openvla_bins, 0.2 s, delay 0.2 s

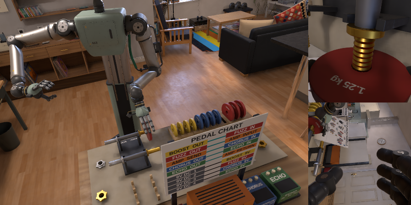R -591 -64 1210, 97 2 -22, -11 -81 -58, 45, tips 0 -32 145, 23 31 146, 0 31 146, -23 31 147. L -41 166 1273, 29 96 0, -21 7 97, 115, tips 0 69 145, 23 -77 145, 0 -63 148, -23 -78 145. Base. Camera 980, -8 -81 -59

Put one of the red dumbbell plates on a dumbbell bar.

128 128 128 128 128 128 92 128 128 128 128 128 128 128 128 128 128 128 128 115 132 125 128 128 128 202 128 128 128 128 128 128 128 128 128 128 128 128 128 128 128
